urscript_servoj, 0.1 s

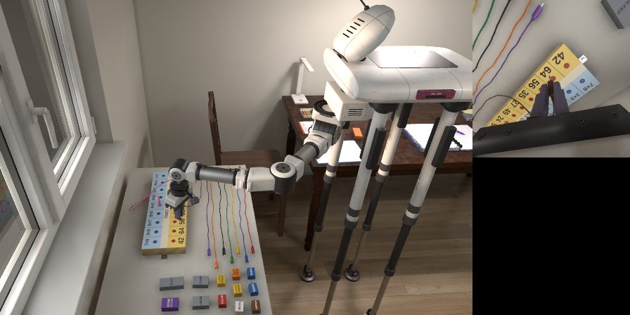R joints -55 86 89 72 -87 -85 17, 846 199 905, 7 -4 -100, 55 83 1, 11. Torso joints 673. Base. Camera 735 1275 1907, -8 -82 -56, -100 8 2
servoj([-0.9643, 1.5037, 1.5469, 1.2486, -1.5181, -1.4905, 0.3022])
rq_move(230)
set_torso([0.673])
set_base([0.000, 0.000, 0.0000])

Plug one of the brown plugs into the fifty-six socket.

servoj([-1.0560, 1.4576, 1.5368, 1.4247, -1.4548, -1.2989, 0.0171])
rq_move(255)
set_torso([0.672])
